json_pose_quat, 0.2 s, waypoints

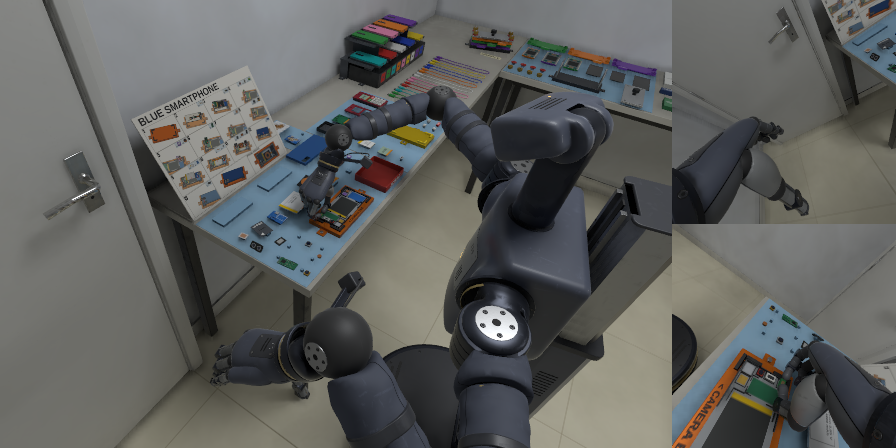R 511 -142 21, -4 1 -100, 22 98 0, 1, tips 18 34 106, 18 57 108, 7 44 66, -10 42 58, -22 41 53. L 364 405 219, 0 0 -100, -100 0 0, 96, tips 15 12 123, 21 -106 124, 4 -106 125, -13 -107 122, -28 -104 102. Base. Camera 203 635 800, 23 -68 -69, -93 -37 7
{"right": {"position": [0.511, -0.142, 0.021], "rotation": [0.022, -0.109, -0.994, -0.003], "gripper": 0.001, "thumb": [0.018, 0.034, 0.106], "index": [0.018, 0.057, 0.108], "middle": [0.007, 0.044, 0.066], "ring": [-0.010, 0.042, 0.058], "little": [-0.022, 0.041, 0.053]}, "left": {"position": [0.364, 0.405, 0.219], "rotation": [0.000, 0.707, -0.707, 0.000], "gripper": 0.096, "thumb": [0.015, 0.012, 0.123], "index": [0.021, -0.106, 0.124], "middle": [0.004, -0.106, 0.125], "ring": [-0.013, -0.107, 0.122], "little": [-0.028, -0.104, 0.102]}, "base": [0.000, 0.000, 0.000]}

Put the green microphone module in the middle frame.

{"right": {"position": [0.511, -0.141, 0.021], "rotation": [0.023, -0.109, -0.994, -0.003], "gripper": 0.000, "ring": [-0.010, 0.041, 0.059], "little": [-0.021, 0.040, 0.054]}, "left": {"position": [0.365, 0.405, 0.219]}}
